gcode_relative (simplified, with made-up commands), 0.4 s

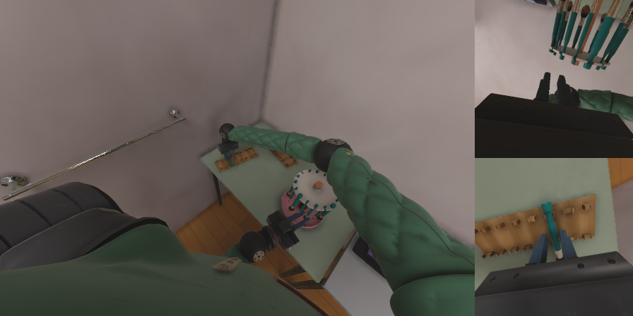R 708 328 804, 0 0 -100, -77 63 0, 25. L 403 -109 1001, 75 -66 0, 66 75 0, 16. Base. Camera 130 32 1566, 59 24 -77, 38 -92 0

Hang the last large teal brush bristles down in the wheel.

T1 G91 G1 X-0.7 Y-1.3 Z-15.9 A0.0 B-0.2 C0.0 S25.2
